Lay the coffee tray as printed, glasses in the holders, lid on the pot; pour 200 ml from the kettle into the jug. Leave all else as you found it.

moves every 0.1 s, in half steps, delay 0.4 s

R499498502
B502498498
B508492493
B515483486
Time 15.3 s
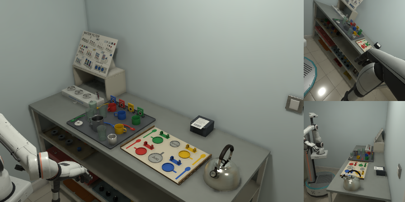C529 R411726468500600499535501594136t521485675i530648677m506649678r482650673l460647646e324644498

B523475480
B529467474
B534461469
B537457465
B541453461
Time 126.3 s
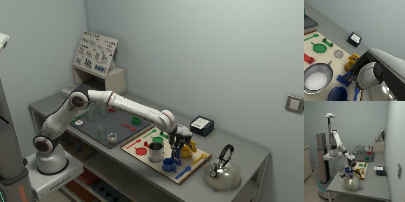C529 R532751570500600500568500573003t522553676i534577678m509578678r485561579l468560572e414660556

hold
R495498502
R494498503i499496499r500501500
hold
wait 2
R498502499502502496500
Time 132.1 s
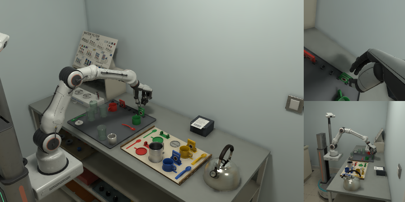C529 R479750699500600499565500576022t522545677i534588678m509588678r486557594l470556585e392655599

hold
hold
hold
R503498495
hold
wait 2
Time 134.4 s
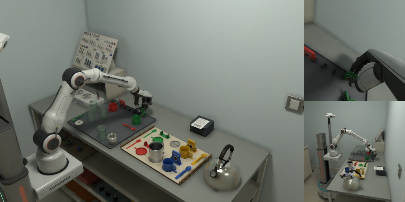C529 R479761700500600500567500574019t522546677i534586678m509587678r486557594l470556585e394658602

Rt500500499i500498499m500495500
Rt500500499m500498500
Rt500506498i499496498l500500499
Rt501511498i499495499m499499499r500501496l500501497
R500494500t501513497i499493499m499497498r500500496l501500496
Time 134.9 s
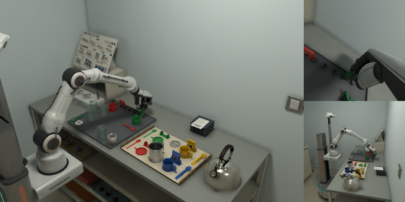C529 R479761700500600500567500574005t521552677i534578679m509579678r486557594l470556585e394658602

R500484500r500500496l501501496
R499472497m500496498r500500496l501501496
R501464494r500500496
R506464489r500501496l501501497
R518472471r500501496l500501497
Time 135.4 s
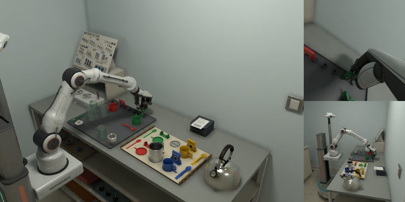C529 R479761700500600500567500574003t521553677i534577679m509579678r486557590l470556581e394657602

R530482446
R547486419r500501496l500501497
R558484402
R563486393t502511497r499501497l500501497
R563490393
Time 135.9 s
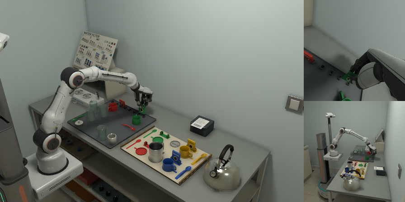C529 R482753695500600500567500574003t521553677i534576679m509579678r486558584l470558576e393655598

R564490394r499502499
R564490394500502500500
R566492390
R564494391
R557498403
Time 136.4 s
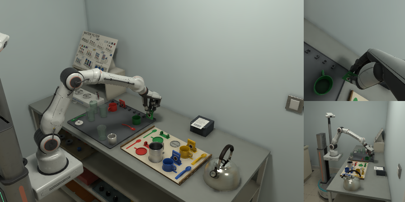C529 R498750668500600501567499574003t521553677i534576679m509579678r486559580l469559572e397652587

R549500415
R532504442
R519508465
R506506485
hold
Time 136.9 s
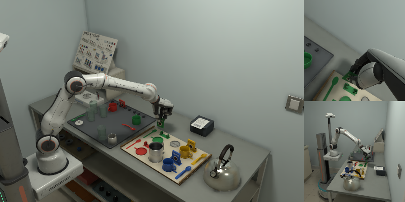C529 R515749640500600501568499574003t521553677i534576679m509579678r485560580l469559572e403654579

R497496501
hold
hold
hold
R496498500
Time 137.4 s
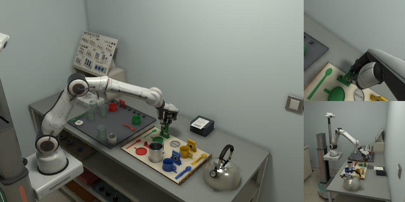C529 R519750633500600500568500574003t521553677i534576679m509579678r485560580l469559572e405655578

R495498502
hold
hold
hold
R498502499504504500500
R499506497510506498500
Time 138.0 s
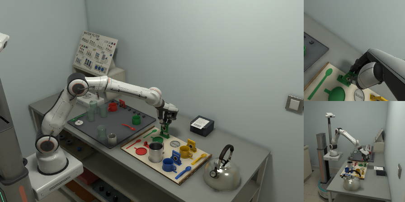C529 R518750634500600500568500574003t521553677i534576679m509579678r485560580l469559572e405655578

R497514496511506497500
R497518496511506497500
R497524496
R499524497
R498520499
R497516501
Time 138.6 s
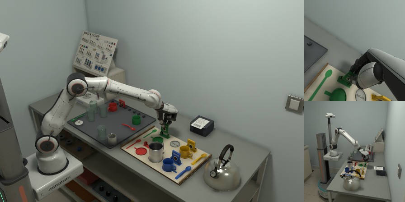C529 R518753634501600507570494571003t521553677i534576679m509579678r485560580l469559572e404654577

R498512499
R498508499
R496502498i498493497m500495497r500501499
R496500498
hold
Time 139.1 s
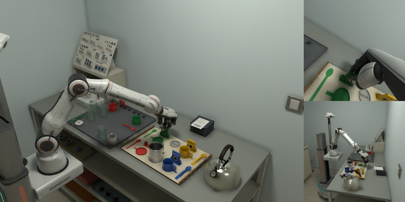C529 R518759634502600508571493570003t521553677i534576679m509579678r485560580l469559572e406655577

hold
Rt501505498i499497499m499498499
Rt500499500i500500501m499500500
Ri500501500m500501500
Rt500499500i500501499m501502500
Rt500498500i500502499m501502500
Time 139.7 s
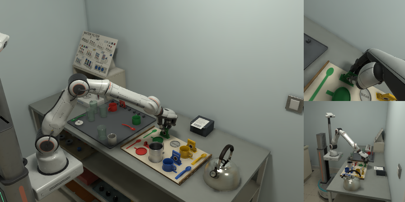C529 R518760634502600508571493570004t521552677i534577679m509579677r486561579l469559572e406655577

Rt500497500i500503500m500503500
Rt501492500i500511500m500508500r500498505l501498505
Rt501495500m499507500l500498505
Ri500507500r500496506l501497508
Rr500498507
R498490499i499500500r500499506l500500504
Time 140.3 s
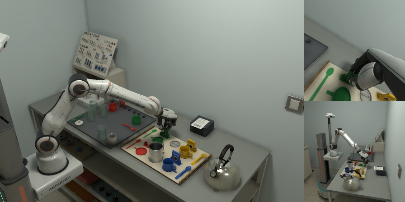C529 R518760634502600508571493570014t521548677i534582678m510584677r486560580l469559573e406656577

R498476499r500501505l501500502
R496462503r500500503l501500502
R493452505r500500503l501500502
R479452523l500500502
R460460547497498501500
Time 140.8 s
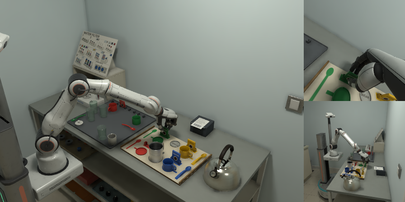C529 R518758634502600508571493570023t521545677i533589678m509588677r486557591l469556582e406655577

R440472572
R426482590497498501500
R421490596497496501500
R420494598
R419498600497498501500
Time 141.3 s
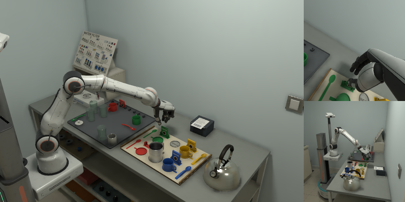C529 R511748644502600507571494570023t521545677i533589678m509588677r486557594l469556584e398651579

R421498596497496501500
R420498598
R420498598499498502500
R421498596499496502500
R420500598500496500500
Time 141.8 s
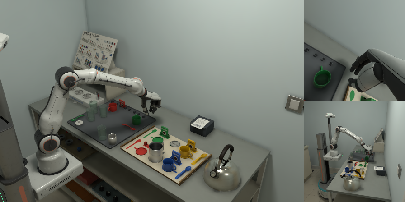C529 R490746671501600504569496572023t521545677i533589678m509588677r486557594l469556584e389649586

R420500598500498500500
R422498597497498501500
R420500598497496501500
R420502598
R426502590500498500500
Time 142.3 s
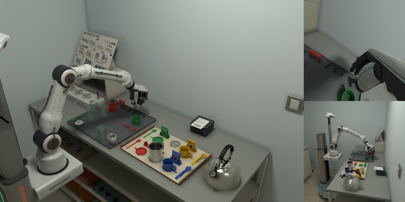C529 R466747701501600502567498574023t521545677i533589678m509588677r486557594l469556584e385650595

R432506582499496502500
R449508564
R465512541
R484508519
hold
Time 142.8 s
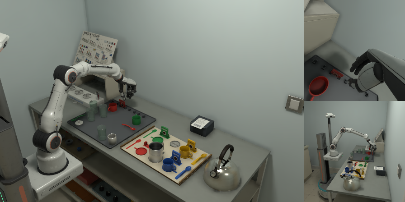C529 R448748725500600499565500576023t521545677i533589678m509588677r486557594l469556584e382656609

hold
hold
hold
hold
hold
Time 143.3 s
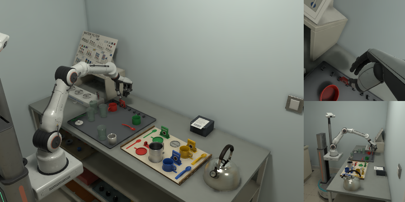C529 R443750731500600500565500576023t521545677i533589678m509588677r486557594l469556584e381658612

R503498495
hold
hold
hold
R495512493500502500500
R489528490500504500500
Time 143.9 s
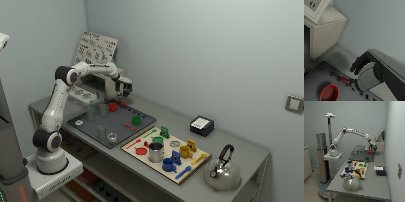C529 R444750730500600500565500576023t521545677i533589678m509588677r486557594l469556584e382658612

R489538490500504500500
R493538492500504500500
R497534494
R497524496
R499512497
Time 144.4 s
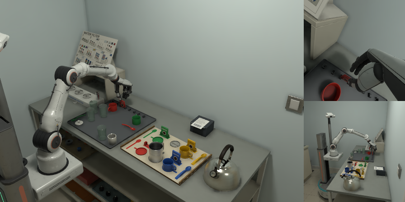C529 R442756729500600500566500575023t521545677i533589678m509588677r486557594l469556584e381658612

hold
hold
hold
R499498497t500506500i500494500m500496501
hold
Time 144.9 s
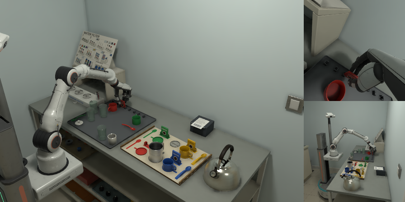C529 R442761729500600500567500574023t521545677i533589678m509588677r486557594l469556584e381659614

Rt500506500i500494500m500495500
Rt500506500i500494500m500494500
Rt500505500i500494500m500494500
Rt500506500i500493500m500495500
Rt500503499i500497499m500499499
Rt500507497i499497498m500498498r500500499l501500499
Rt501511496i499495498m500497498r500500496l501501496
